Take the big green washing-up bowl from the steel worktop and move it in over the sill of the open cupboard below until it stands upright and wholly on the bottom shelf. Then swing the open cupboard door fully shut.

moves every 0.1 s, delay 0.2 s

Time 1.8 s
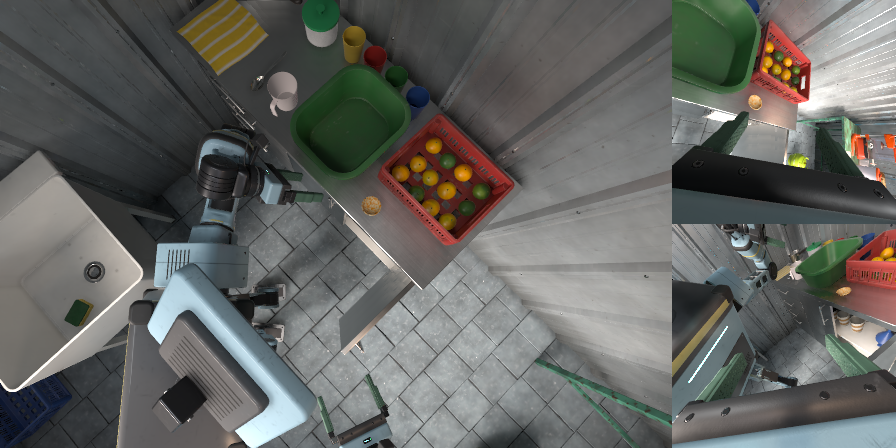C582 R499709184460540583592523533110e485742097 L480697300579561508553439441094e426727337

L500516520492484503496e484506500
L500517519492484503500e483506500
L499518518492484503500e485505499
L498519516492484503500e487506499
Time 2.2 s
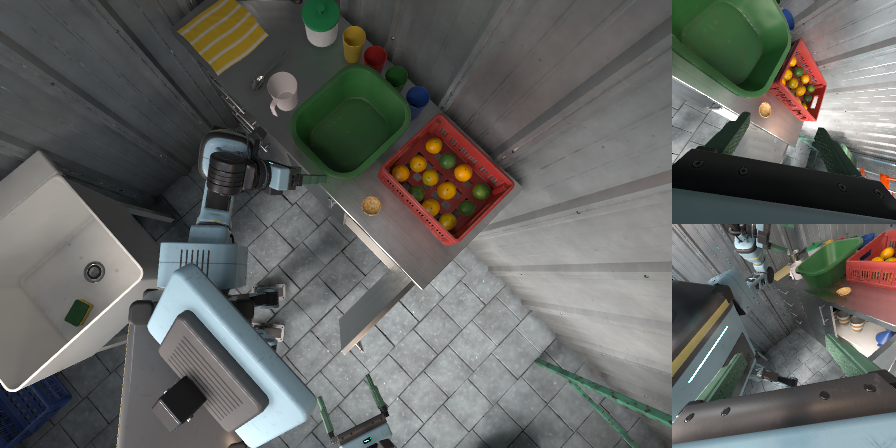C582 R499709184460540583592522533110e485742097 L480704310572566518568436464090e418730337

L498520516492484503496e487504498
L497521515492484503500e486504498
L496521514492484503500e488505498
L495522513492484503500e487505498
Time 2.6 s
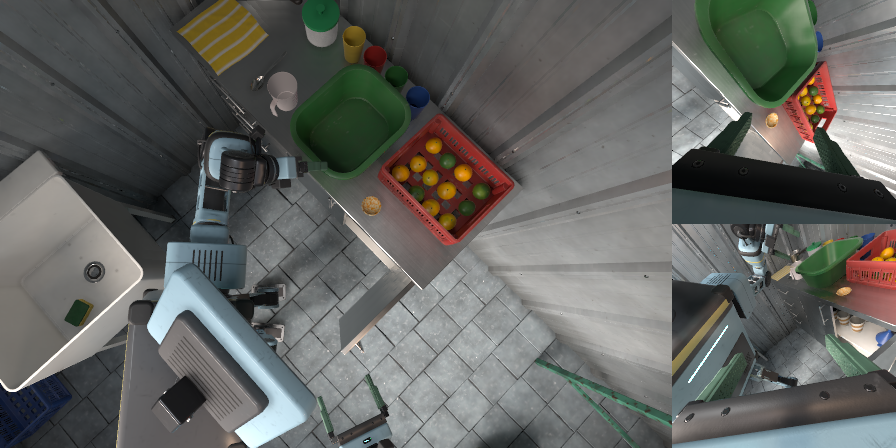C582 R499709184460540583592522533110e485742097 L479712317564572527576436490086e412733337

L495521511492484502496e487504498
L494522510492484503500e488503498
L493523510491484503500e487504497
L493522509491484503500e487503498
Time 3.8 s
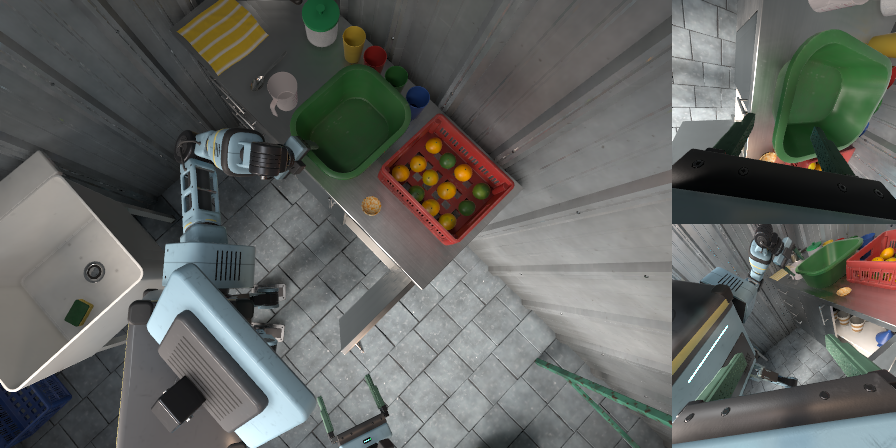C582 R499709184460540583592523533110e485742097 L473737331533589532565454561078e396734335

hold
L500500500500500500497
L502506502
L505516505500500500496e490497498
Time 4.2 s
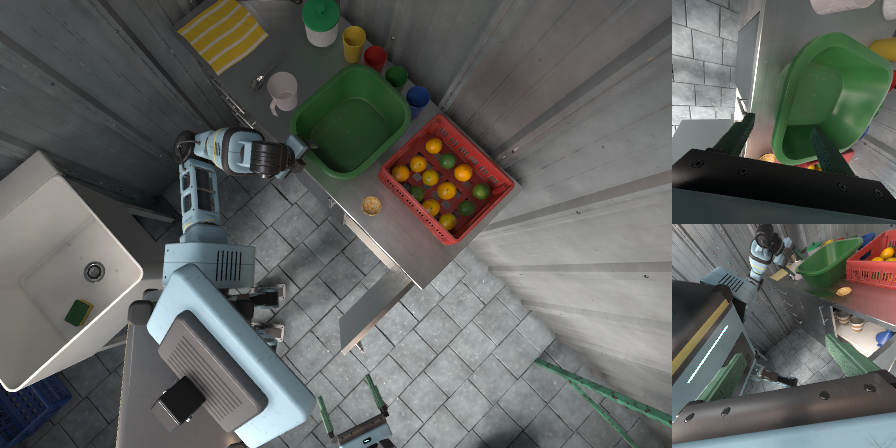C582 R499709184460540583592522533110e485742097 L473737332533589532564454562078e396734334

L507525509e485497497
L508531511500499500487e488502496
L509531512e491502497
L509527510500500500486e494502498
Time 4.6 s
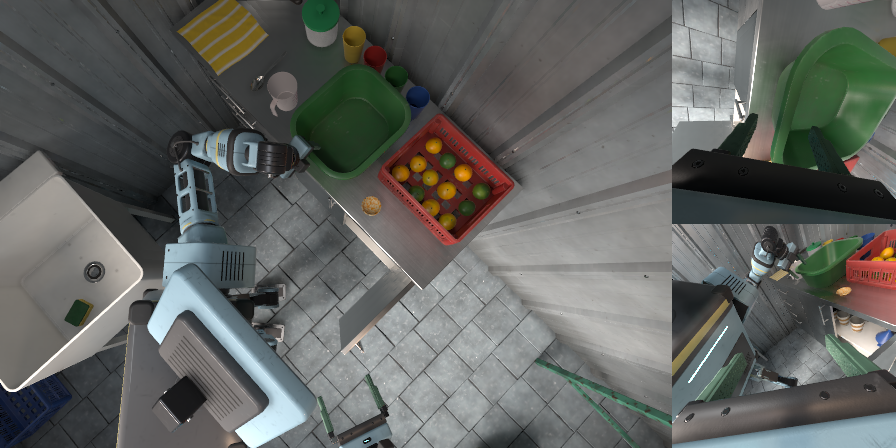C582 R499709184460540583592523533110e485742097 L475746335532589532564455562064e392733334

L508523508500500500500
L507519507
L505514505
L502506502
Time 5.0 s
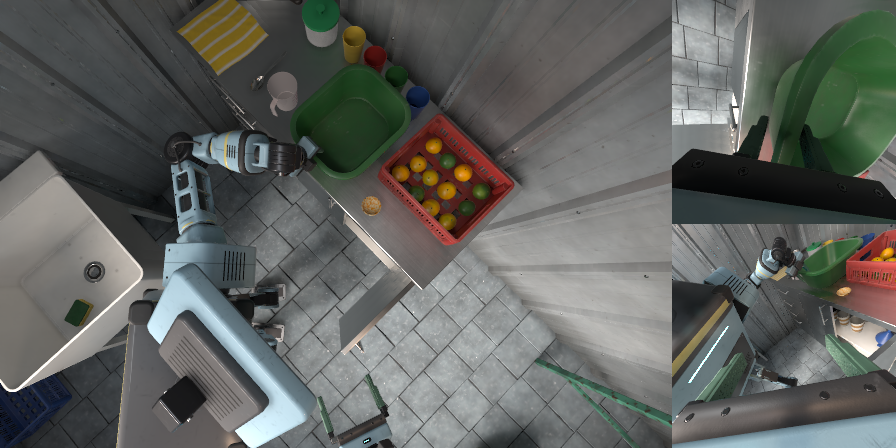C582 R499709184460540583592522533110e485742097 L479757339532589532563455563044e390734333

hold
L500499500500500500460
L500499500500500500460
L500500500500500500464
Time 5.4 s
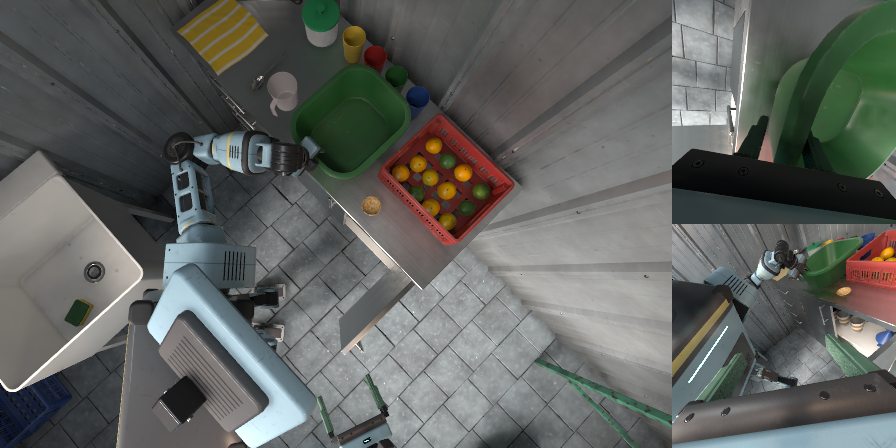C582 R499709184460540583592522533110e485742097 L480760340532589532563455563043e389734333

hold
hold
hold
L500489503501503499500
L499475508501506498500
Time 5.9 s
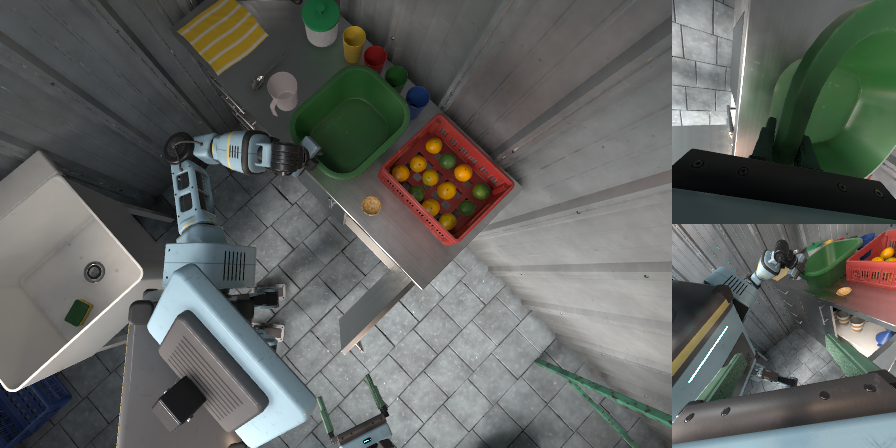C582 R499709184460540583592522533110e485742097 L480759340532589532563455563023e389734333

L500459512502508497500
L499448512504510496500
L499444509505513494500e506494503
L498447505505515494500
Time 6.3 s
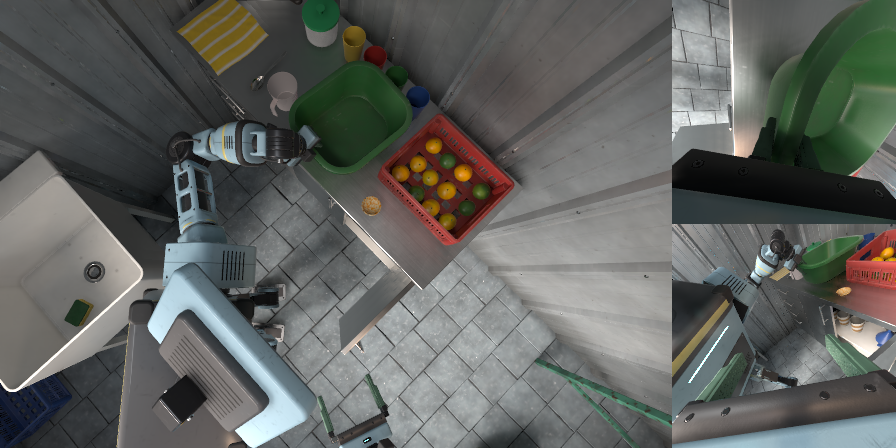C582 R499709184460540583592523533110e485742097 L479747344535589528570455556023e391734333

L498456496504516495500
L499466487503517496500
L498473481502517496500
L498477477502517496500
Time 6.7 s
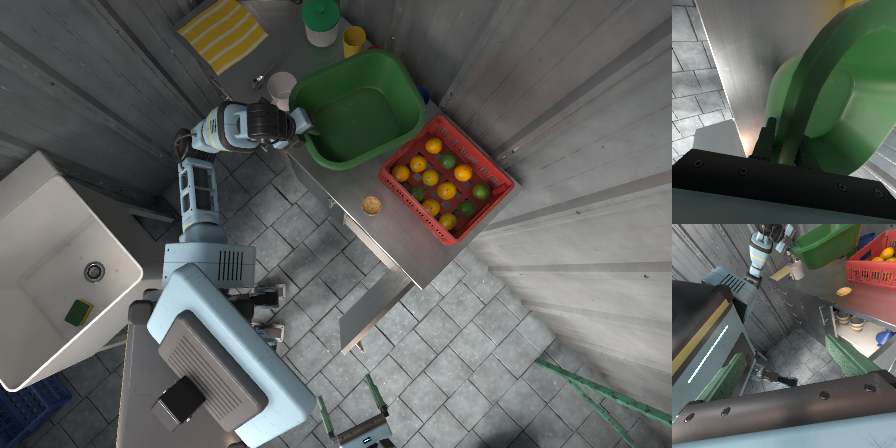C582 R499709184460540583592523533110e485742097 L479727344546587520579450536023e396731335

L497481474501517497500
L497484472501518497500
L497487472501518497500
L496490472500517497500
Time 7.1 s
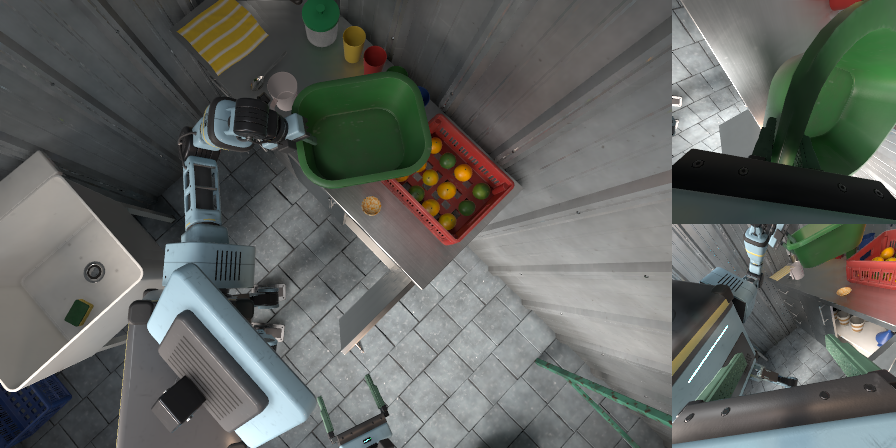C582 R499709184460540583592523533110e485742097 L477718333550586507585449512023e399729336

L495494472500517497500
L493498473500517497500
L492503475500517498500e492506498
L491509476500517498500
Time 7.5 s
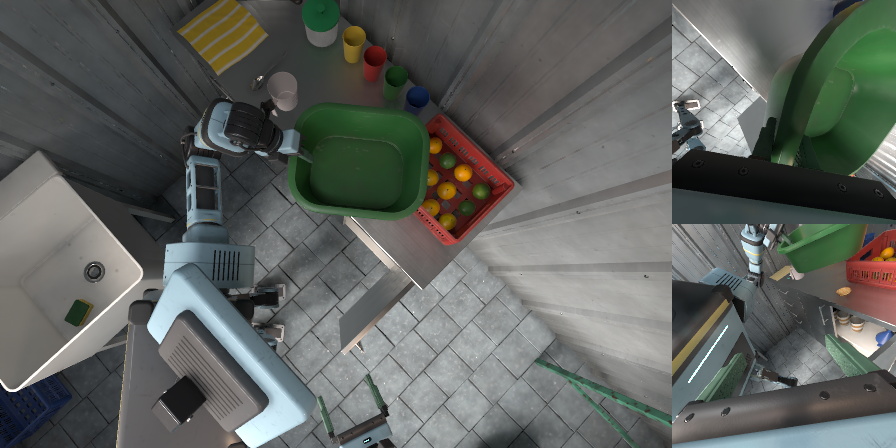C582 R499709184460540583592523533110e485742097 L475715321551586493585449487023e401729337

L488517478499517497500
L486524480499517497500
L484534483499517498500e470525487
L483543486499517498500e461525482
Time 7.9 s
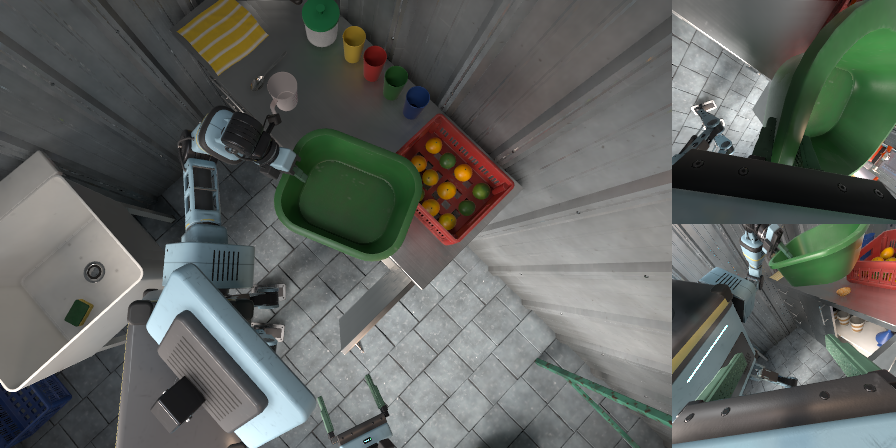C582 R499709184460540583592523533110e484742097 L471722310547586479578449464023e398732335

L481547489498516498500e462529477
L480548490498515498500e466531474
L481548490499514498500e464525472
R501502500500500500492 L481550490499514498500e463516471
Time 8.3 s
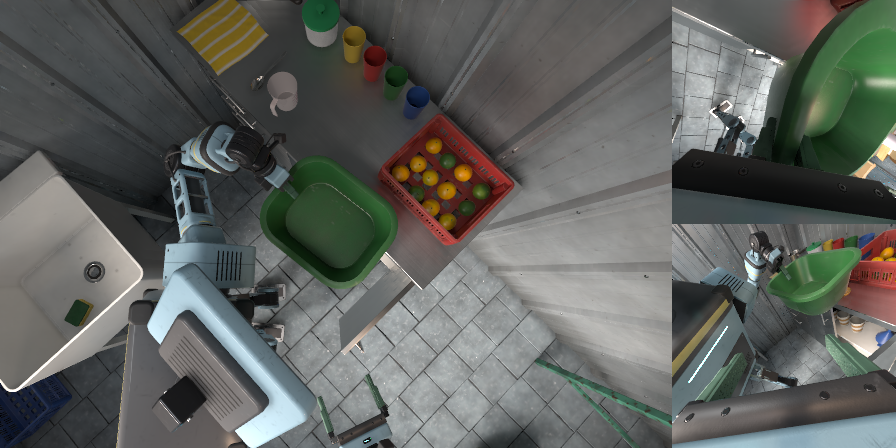C582 R499709184460540583592522533110e485742097 L463741304539586467566449444023e384743328

R508509499500502498500 L481549491498515499500e468515472
R516520498499504497478 L482550490497515499500e474519472
R525529497499506495500 L487549488497512498500e481517474
R532537496498507493483 L491550485497510499500
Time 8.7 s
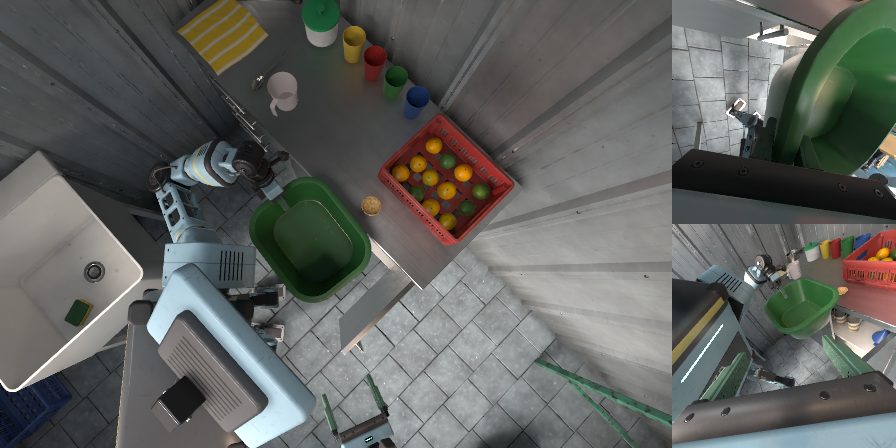C582 R501712184463541583593521531095e484742097 L454764300530586459551450430023e370750317

R535540496498508493500 L498548483497507499500
R535542497499508493481 L503548481496505499500
R533543496499508493500 L506548480495503500500
R530544496498508493482 L507547480495502500500
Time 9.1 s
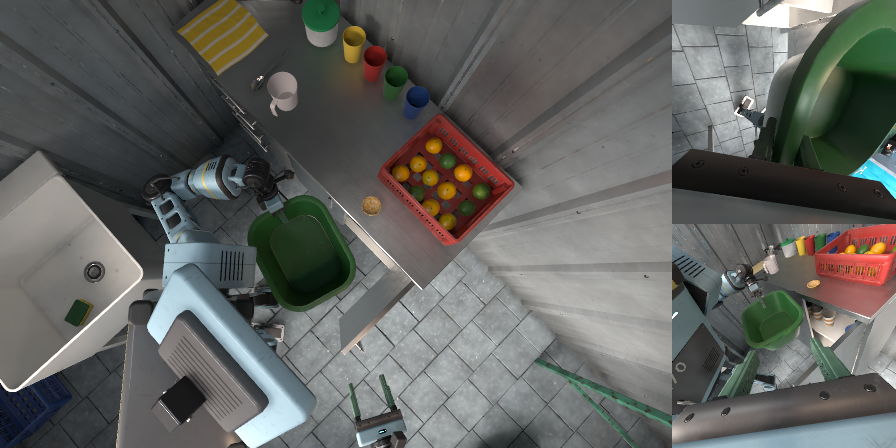C582 R515728183476546586597512520065e481748095 L451788293523586455541450424023e364756308

R526546497498507494500 L505548484495498499500
R522549497499505495487 L501550489495493499500
R516550498499504497500 L496550496495488498500
R511551499499503498489 L493550502494485498500
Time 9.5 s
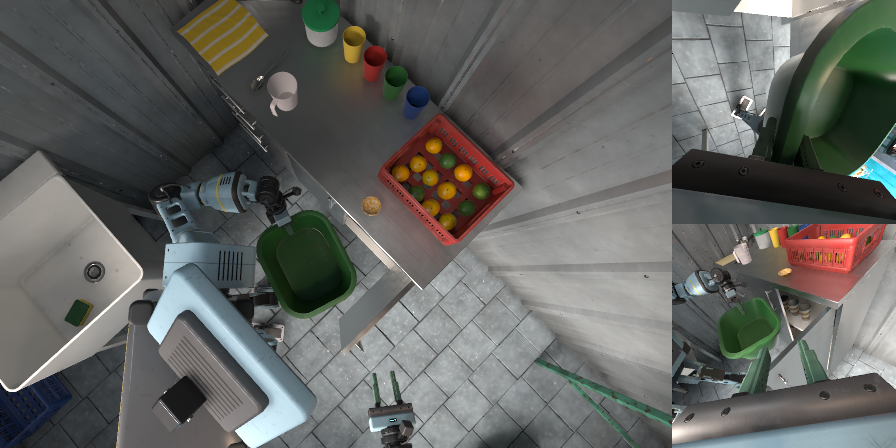C582 R528748181490549586599503510033e477755094 L454810286522586453542448425023e365762304

R506551499500502498500 L490549505495483498500
R503552499500501499492 L490548506496482498500e491516461
R501551500 L489548505496482498500e496516463
R500548500500500500494 L490546505495483497500
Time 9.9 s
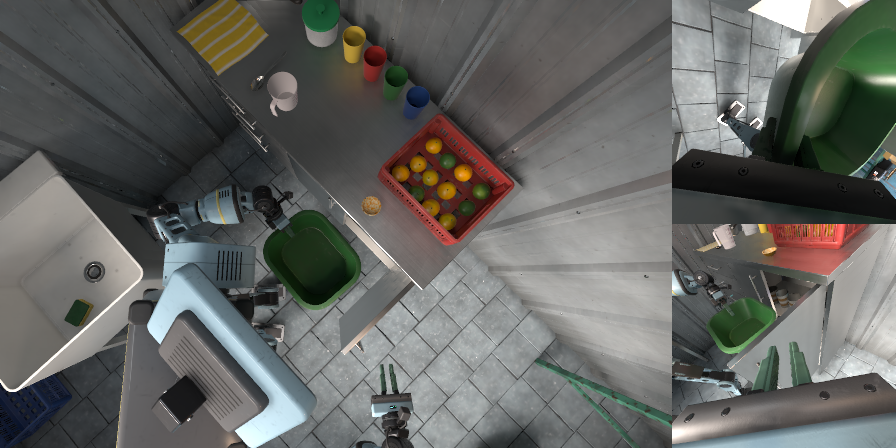C582 R532771181495550587600500506010e472763095 L450833286534584457558446439023e360769290

R499537500 L492536505496487497500
R499527500 L494524504497491498500
R500514500 L497511501498496498500
hold
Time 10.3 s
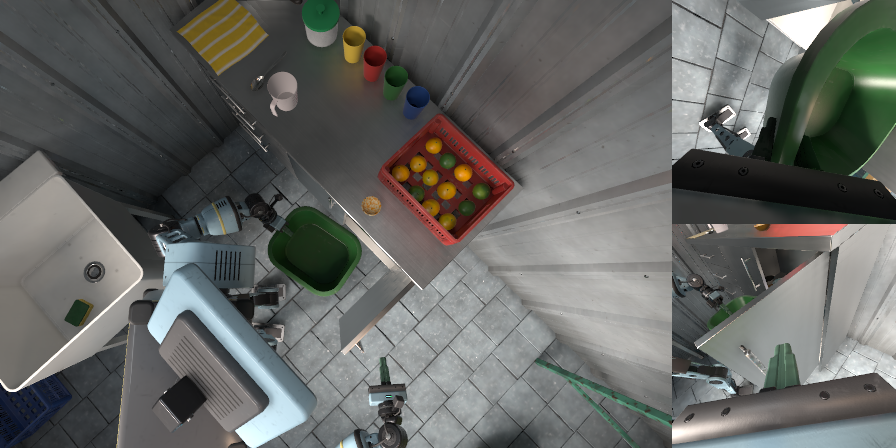C582 R532790181494550587600500506000e467770098 L446852289544582464569443456023e360775276

hold
L500498500
R500500499 L500498500498499497500
hold
L500498499498500497500
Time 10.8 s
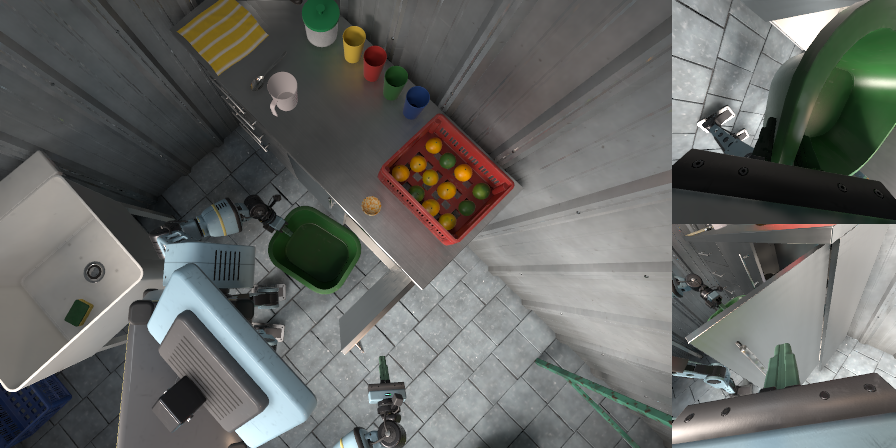C582 R532792181495550587600500506000e467771098 L446854289545582464570443457023e360776274

hold
L501498500498500497500
L501497500
hold
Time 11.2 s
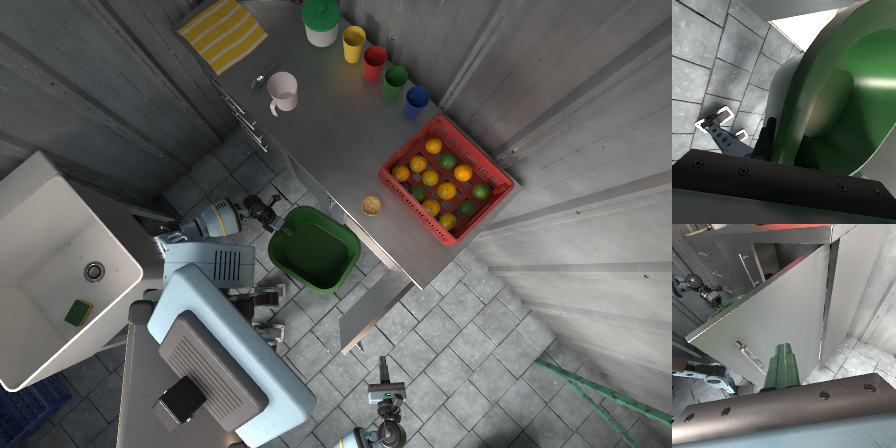C582 R533792181495550587600500506000e467771098 L445855289546581464570442458023e360776274

hold
hold
L501498499498500497500
L501497499
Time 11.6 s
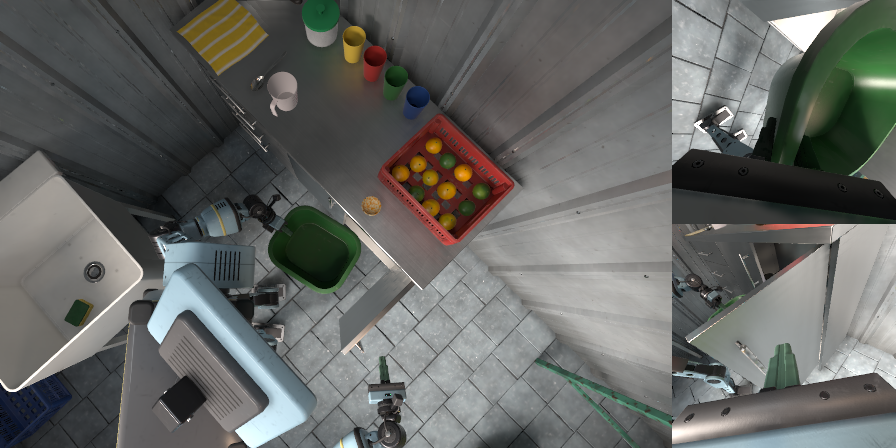C582 R533792181495550587600500506000e467771098 L446854289546581464570442458023e360776274

hold
hold
hold
R499502500 L500499499
R499506500e500505500 L500503499e499501504
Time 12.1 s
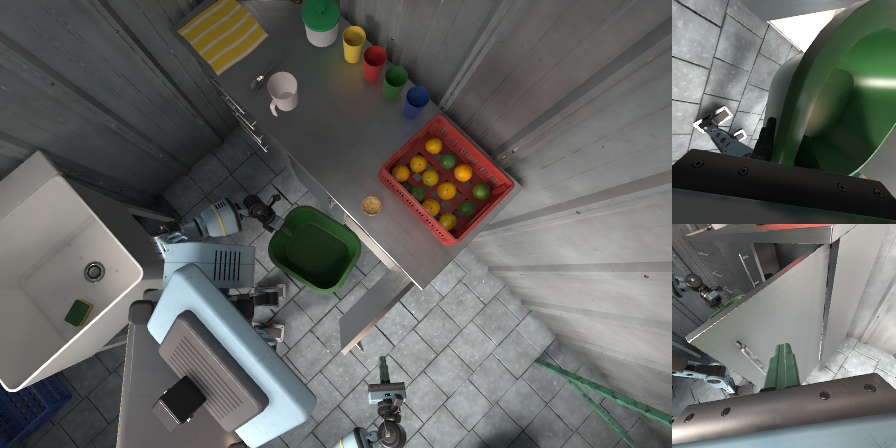C582 R533792181495550587600500506000e467771098 L446854289547581464569441459023e360776274

R499510500e501510498 L499507499e498503507
R500514500e502514497 L498511500e498507508
R500516500500500500500e502518496 L500514500e499510508
R500520500e502521497 L500518499e500514507
